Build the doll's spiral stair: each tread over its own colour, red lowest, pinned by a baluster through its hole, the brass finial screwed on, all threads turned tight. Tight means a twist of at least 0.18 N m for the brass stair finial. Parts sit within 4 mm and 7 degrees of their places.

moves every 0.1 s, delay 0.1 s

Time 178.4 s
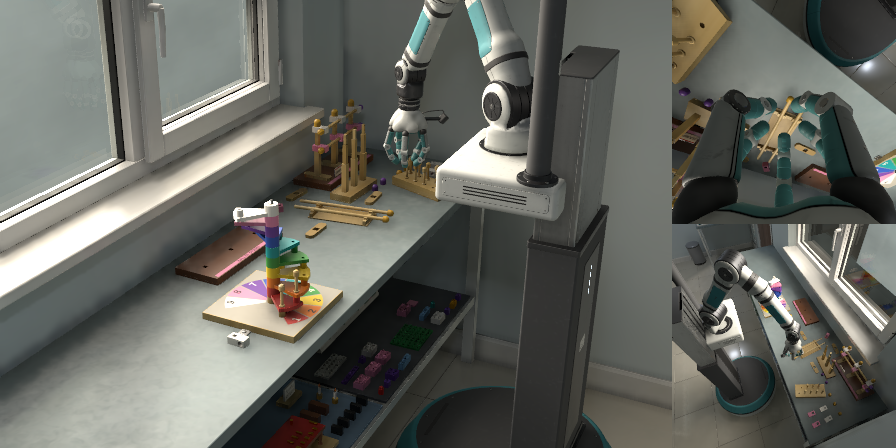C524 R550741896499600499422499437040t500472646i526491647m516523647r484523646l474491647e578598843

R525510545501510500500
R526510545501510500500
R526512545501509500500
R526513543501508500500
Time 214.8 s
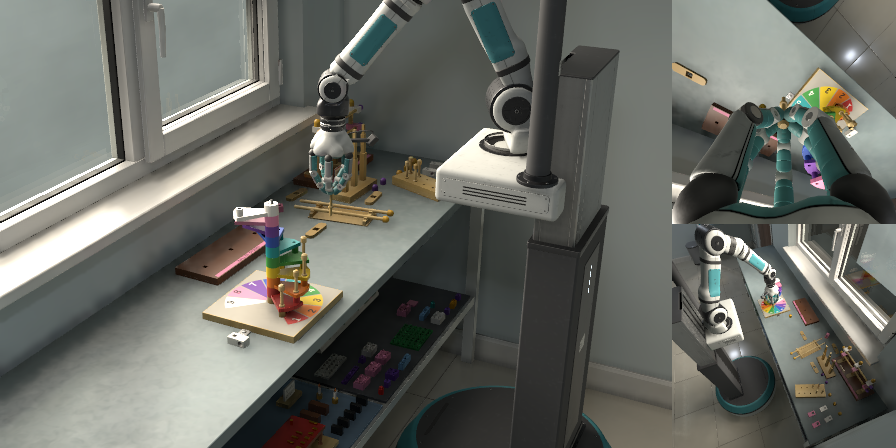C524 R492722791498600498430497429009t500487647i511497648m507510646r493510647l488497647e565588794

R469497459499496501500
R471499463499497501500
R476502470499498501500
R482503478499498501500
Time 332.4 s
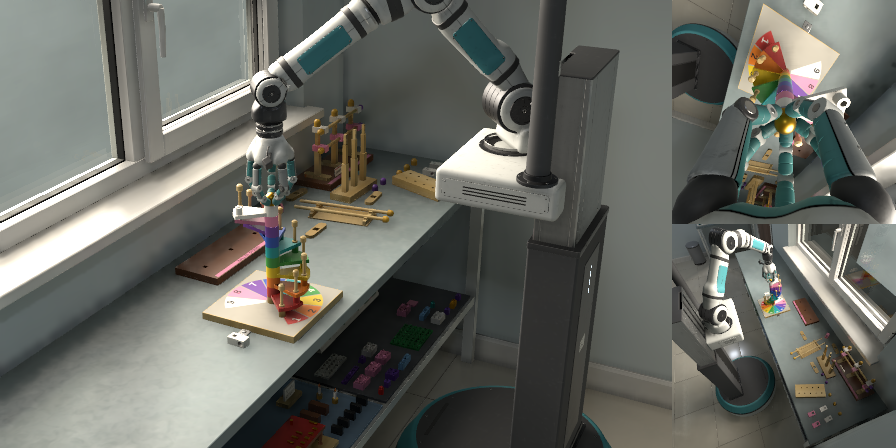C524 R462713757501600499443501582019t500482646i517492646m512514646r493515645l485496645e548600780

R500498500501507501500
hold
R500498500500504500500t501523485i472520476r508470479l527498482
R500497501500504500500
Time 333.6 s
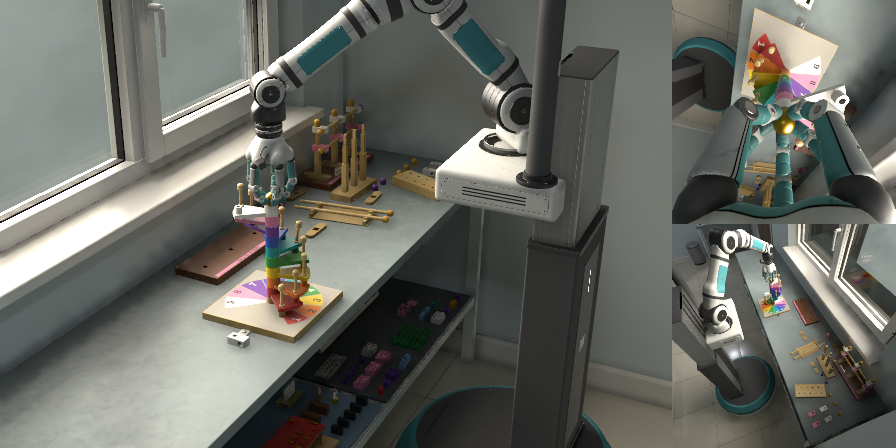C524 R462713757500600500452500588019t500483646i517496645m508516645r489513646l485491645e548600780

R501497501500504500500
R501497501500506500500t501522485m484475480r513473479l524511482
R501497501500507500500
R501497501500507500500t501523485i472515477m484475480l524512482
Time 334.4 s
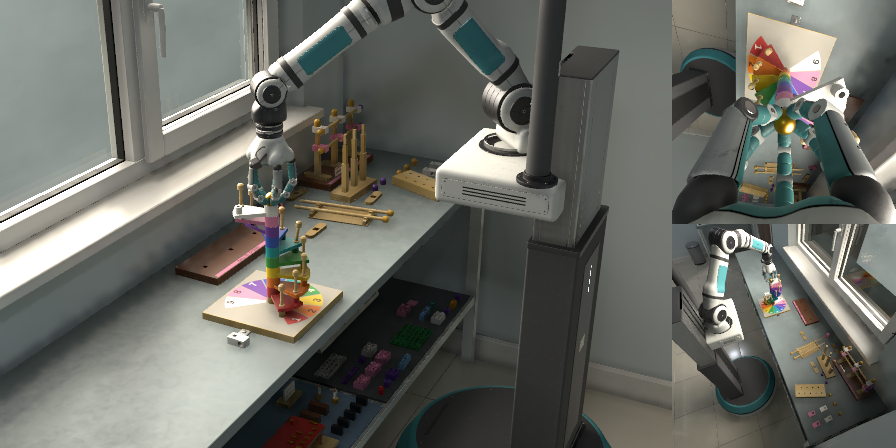C524 R462713757500600500463500593019t500483646i517494646m510515646r490514646l485493645e548599780

R501497501499504500500
hold
R501497501500504500500
R501498501500506500500
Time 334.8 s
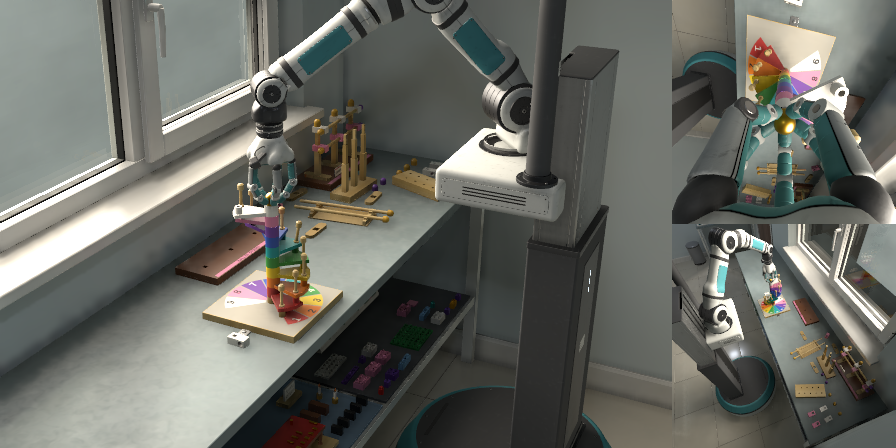C524 R462713757500600500466500594019t500482646i517494646m511515646r491514646l485494645e548599780

R501498501500506500500
R501497502500505500500
R501497501500504500500
hold
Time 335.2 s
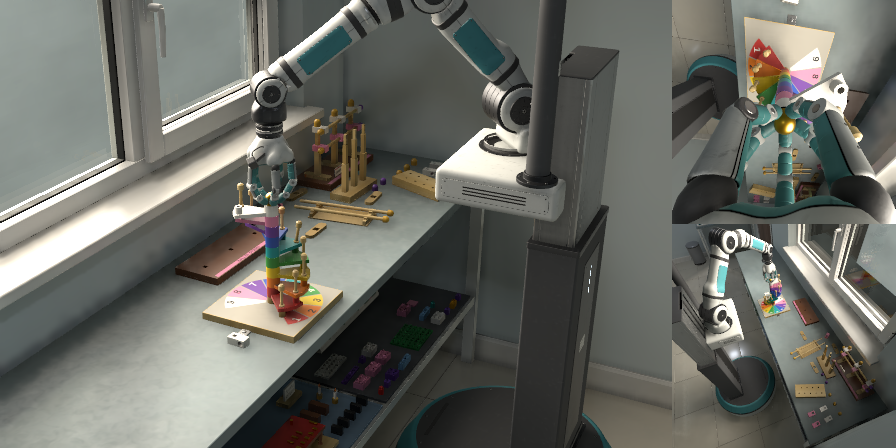C524 R462713757500600500472500596019t500482646i517493646m511515646r491515646l485494645e548599780

R501498501500503501500t501523485i472517477m482475479r509469478l523511483
R501498502500504501500
hold
R501497501500503500500
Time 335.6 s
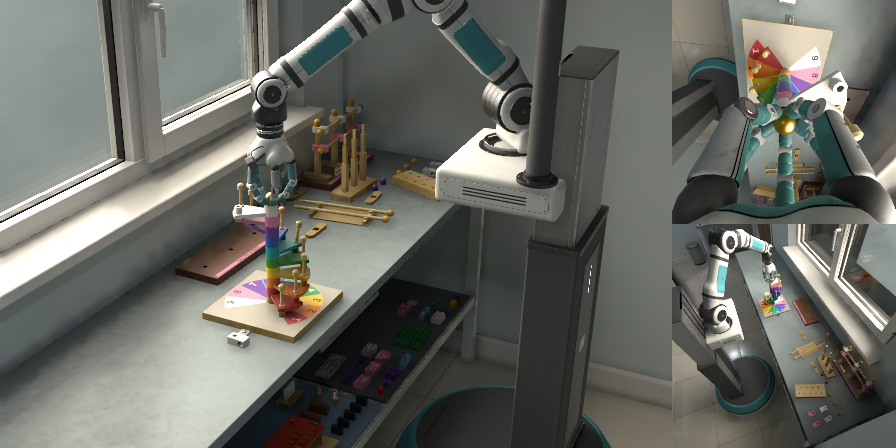C524 R462713757500600500474500597019t500482646i516493646m512514646r492515646l484495645e548599780

R501497501500503500500t501523485i473519476m481476479r508468478
R501498502500503500500
R501498502499504500500
hold
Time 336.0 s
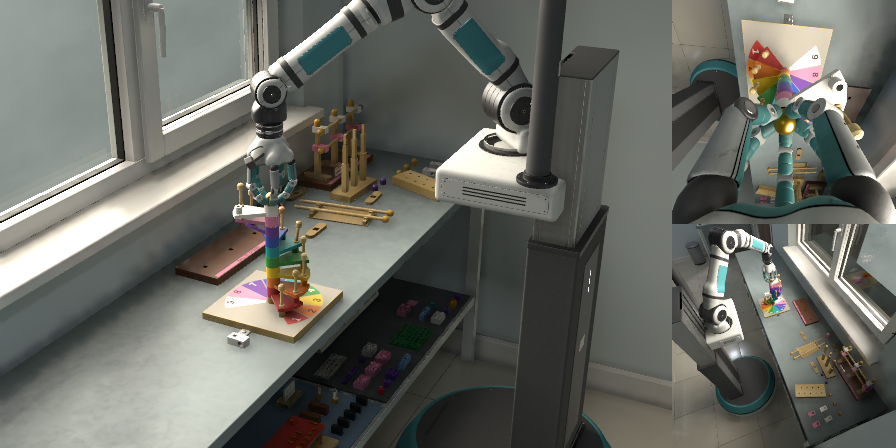C524 R462713757500600500477500597019t500482646i516493646m512514646r492515646l484495645e548599780

R501497502500504500500
R501497501500506500500t501523485i473520477m481477479r506467478l524509483
R501498501500507500500
R501498502500507500500
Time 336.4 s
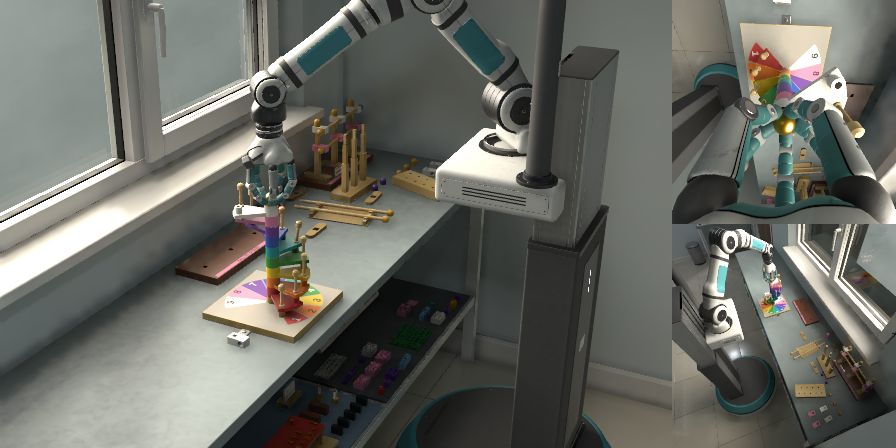C524 R462713757500600500483500599019t500483646i515492645m512513645r492516646l483496646e548600780

R502497502500507501500t501523485i475522477m481478480l525507483
R502497502500507501500
R502497502500507500500t501523485i476523477m480479480r505465477l526506482
R502497502500507500500
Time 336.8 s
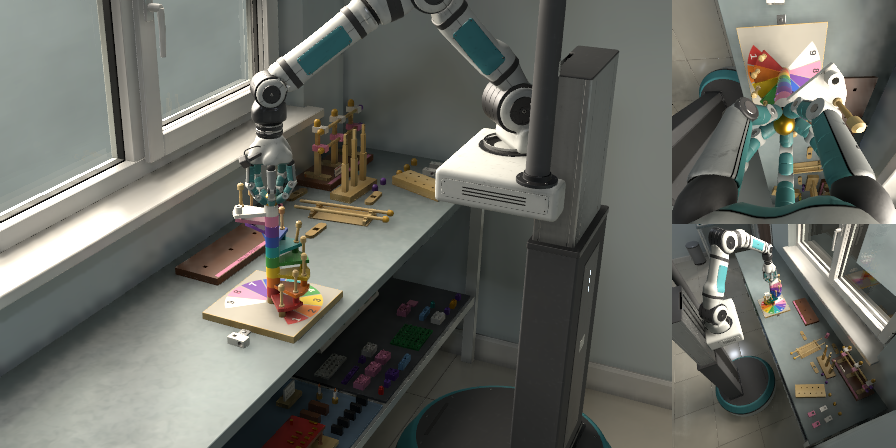C524 R462713757500600500491500600019t500483646i515491645m512513645r493516646l483497646e548599780

R502497502500507500500t501523485i476524477m479480480r503464477l526504482
hold
R502497502499504501500t501523485i477526477m478481480l527503482
R502497502499504501500
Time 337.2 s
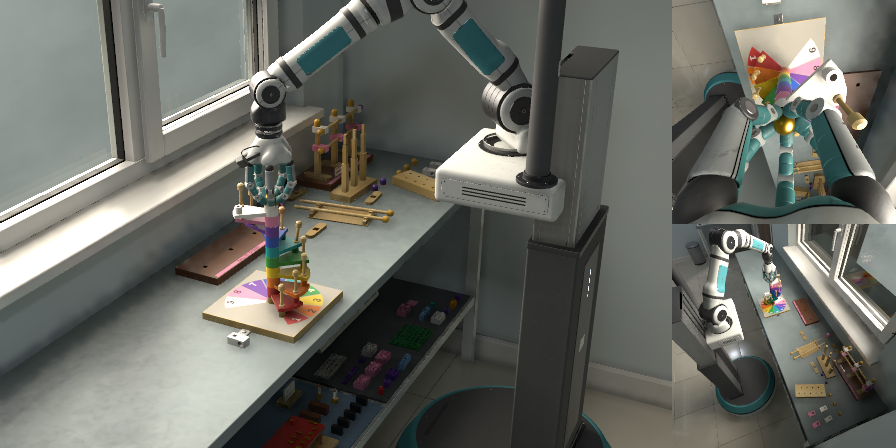C524 R462713757500600500497500600019t500483646i515491645m513512645r493516646l483497645e548599780

R501497502500504500500t501522485i477527476m477481480l527502482
R501497501500504500500
Rt501522485i477527477m476482480l528500482
R502497502499504501500
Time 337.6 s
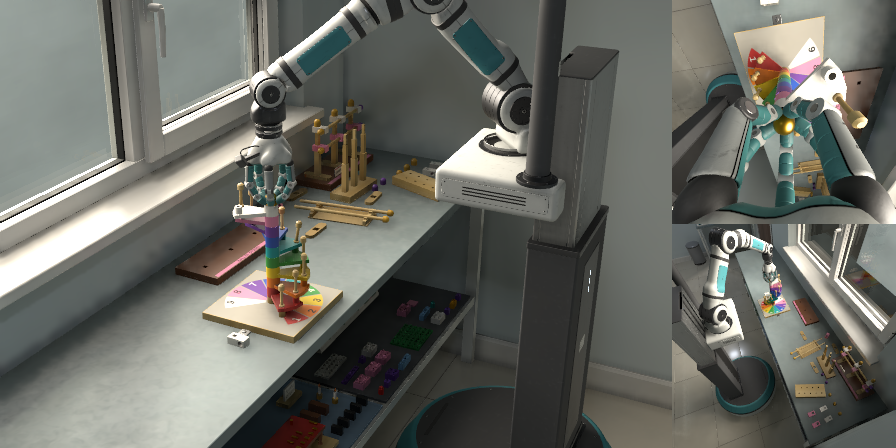C524 R462713757500600500499500600019t500483645i515491645m513512645r493516646l483497645e548600780

R501499501500500500500
Rt501522485m475483480l528499481
Rt501522485i478527477l528498482
hold
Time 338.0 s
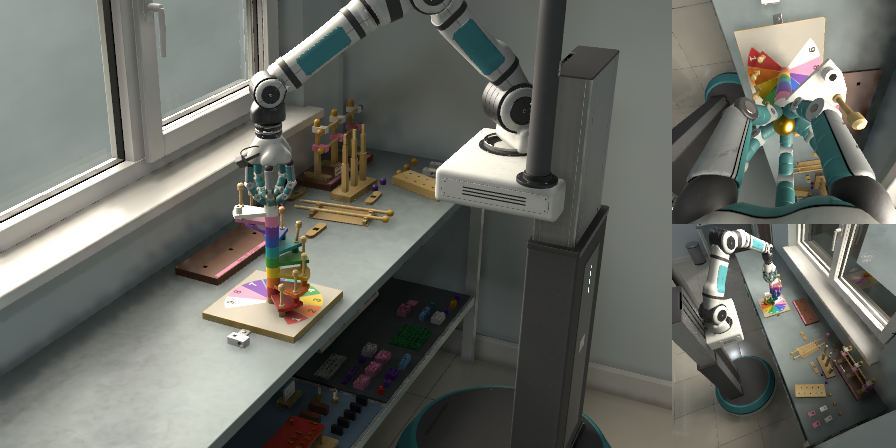C524 R462713757501600500497500600019t500483645i515491645m512513645r493516646l483496646e547600780

R502499501t501522486m475483481l529498482
Rt501522486m475484481
Rt501522485i478526478l530497481
hold
Rt501522485r504464476l529497482
hold
hold
Rt501522485m474485481l530496481
hold
Rt501523485i479527478l529495482
hold
hold
Rt501523485m473486481l530494481
hold
hold
Rt501523485i479526479m473486481l529493482
hold
hold
hold
Rt501523485l530494481
hold
hold
hold
hold
hold
hold
hold
Rt501523485m473486481l530493481
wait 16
Rt501523485i480527480m475486482l529495482
hold
hold
Rt501523485l530495481
hold
hold
hold
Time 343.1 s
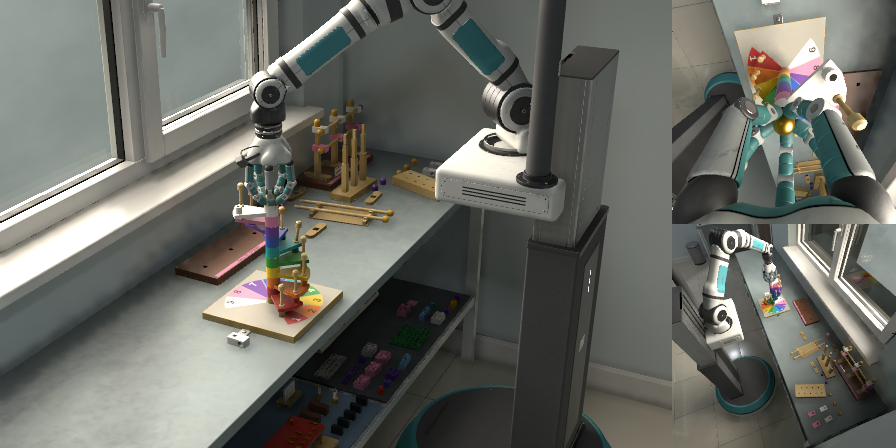C524 R462713757501600500496500600019t500483645i515491645m510514645r493516646l483494646e547600780

hold
hold
hold
hold
hold
hold
hold
hold
hold
hold
hold
hold
hold
hold
hold
Rm476485483l530496481
hold
hold
hold
hold
hold
hold
hold
hold
hold
hold
hold
hold
hold
hold
hold
hold
Rl530497481
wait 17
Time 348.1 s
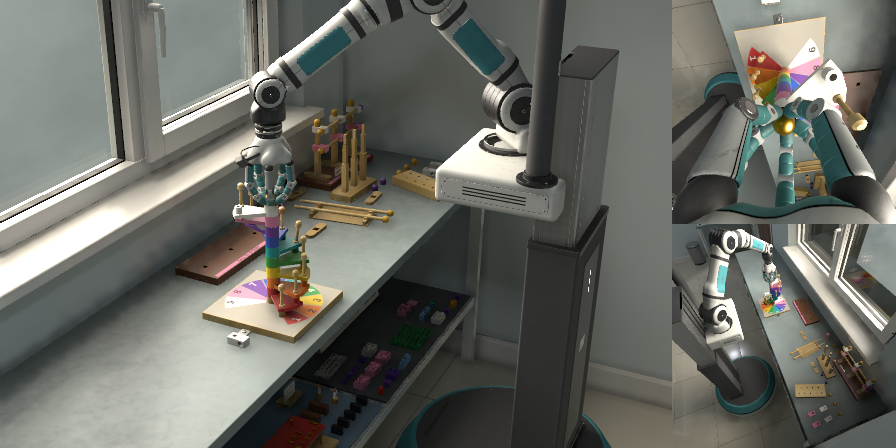C524 R462713757501600500497500600019t500483645i515492645m510514646r493516646l483494646e547600780

hold
hold
hold
hold
Rm477485483l530498481
hold
hold
hold
hold
hold
hold
hold
hold
hold
hold
hold
hold
Ri481526481
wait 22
Rt499523485m478484484
Rt499516491i483515488m487488491r508475484l520502489
Rt500504498i497505498m496497498r501493498l505500498
Rt500499500i501500500m500501500r499500500l500499500
Rr498500500l500499500
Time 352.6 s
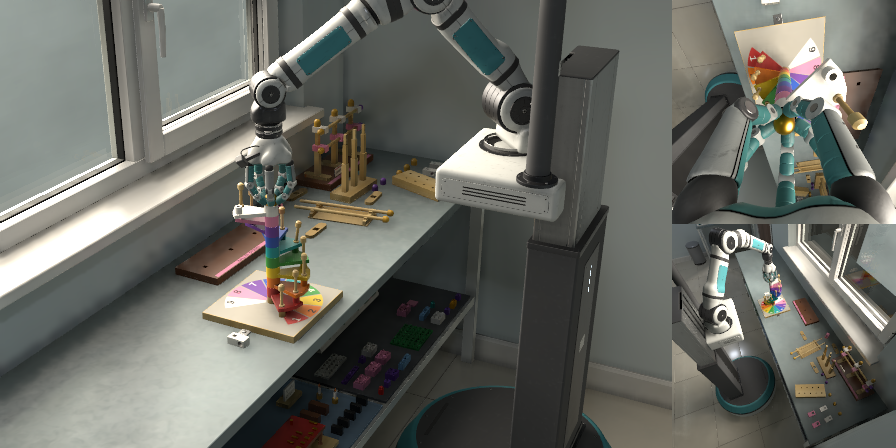C524 R462713757501600500498500600022t500481646i516490646m512514646r494518646l482495646e547600780

R501499500t500500499m499501499l500499499
R501498500t500500499i500501499m499501499r498500499l499499499
Rt500497499i503501499m501503499r496502499l497498499
R502497501499500501500t500492500i509501500m504507500r492505500l493496500
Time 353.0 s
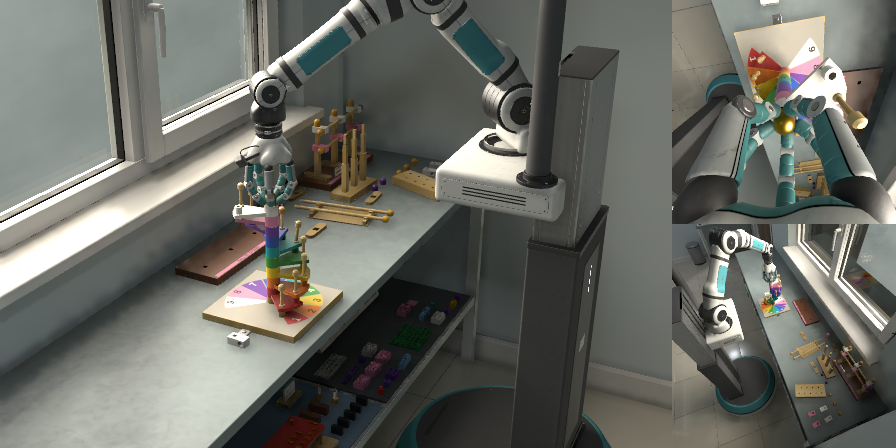C524 R462713757501600500499500600025t500479645i518490646m512516646r491519645l480494646e547600780

Ri511501501r492505501l493497501
Rt500496501i507501501m503504501r495503501
Ri502501501r498500501l498500501
R501497500
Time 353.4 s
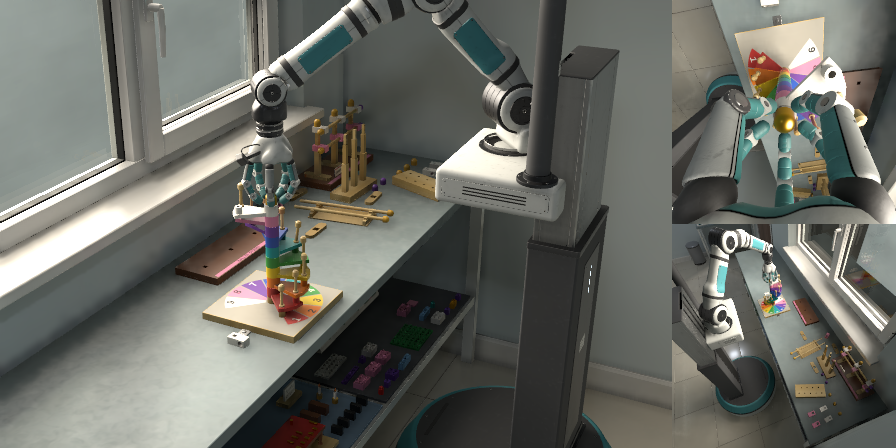C524 R462712757500600499499501600039t500473646i527491646m516522646r484523646l474491646e548599780

R501492500
R500484500
R499475500500501500500
R492472499500503500500
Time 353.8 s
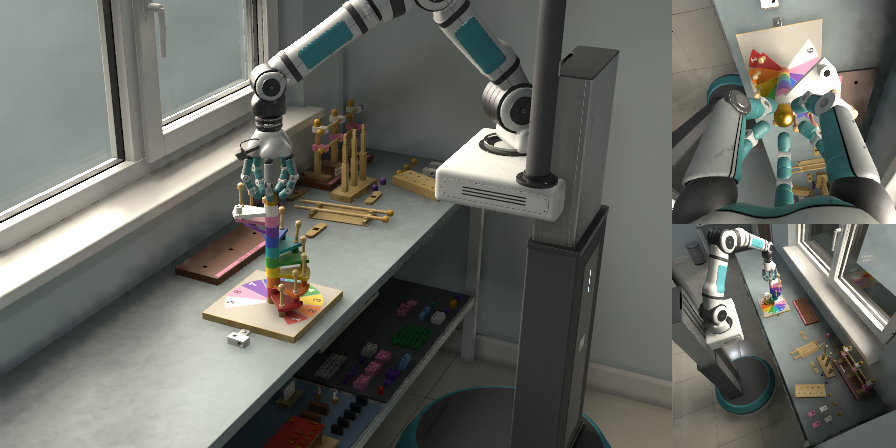C524 R461706757500600499499501600039t500473646i526492647m516522646r484522647l474491647e550598781

R477479496500505500500
R465490494500507500500
R463503493500507500500
R470511495500506500500
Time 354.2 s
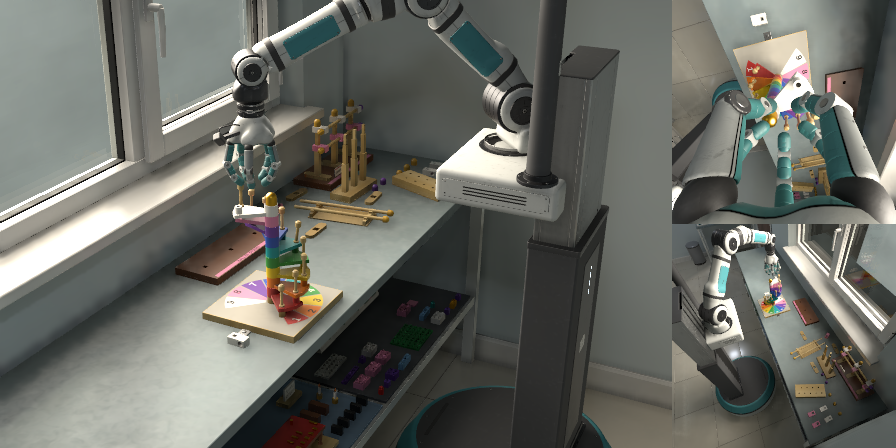C524 R448702754500600499508501600039t500473646i526492647m516522646r484522647l474491647e541605779

R484516498500505500500
R495515500500504501500
R502511501
R503507501
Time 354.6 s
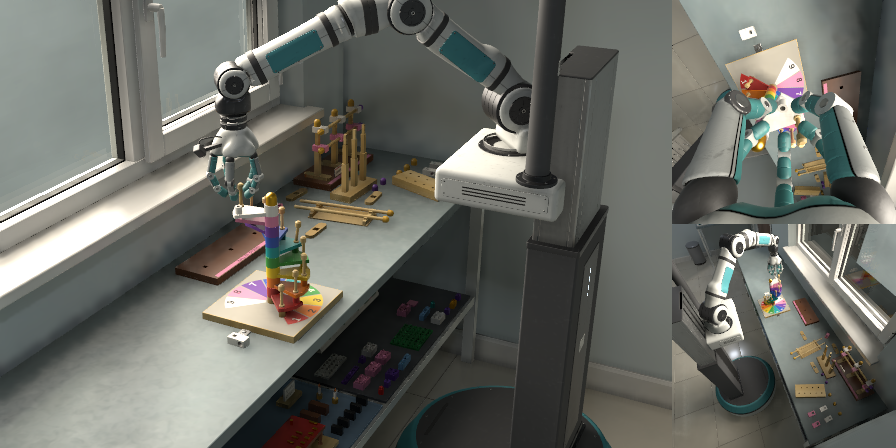C524 R443708754500600500514500599039t500473646i526492647m516522646r484522647l474491647e537610778

hold
R502500501
hold
hold
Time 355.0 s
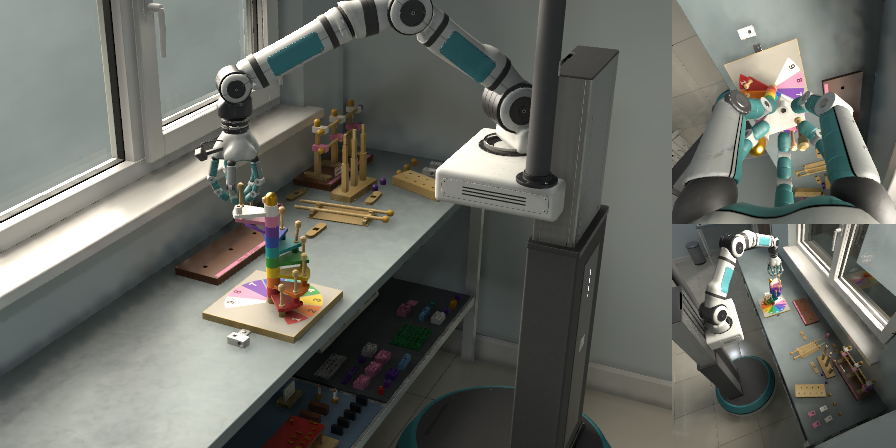C524 R443709754500600500514500599039t500473646i526492647m516522646r484522647l474491647e537610778

hold
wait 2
R501503499t500503500i496501500m498498500r502497500l504501500
R501507499501499500500t500504500i495502500m497496500r503496500l505502500
R501512499t500504500i495502500r503495500l505502500
